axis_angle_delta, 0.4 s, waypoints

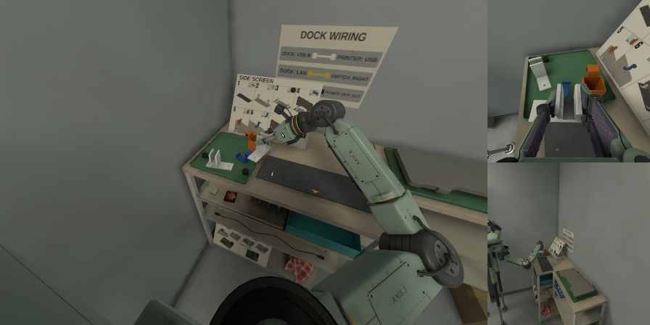R 736 171 990, 16 74 -65, 98 -22 0, 32. Base. Head 23 42. Camera 233 33 1345, 68 29 -68, 39 -92 0

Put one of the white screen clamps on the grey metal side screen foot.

position: 1.5 -5.9 -3.4; rotation: -0.01 0.04 1.00 11.3; gripper: 2.0
base: 0.0 0.0 0.0
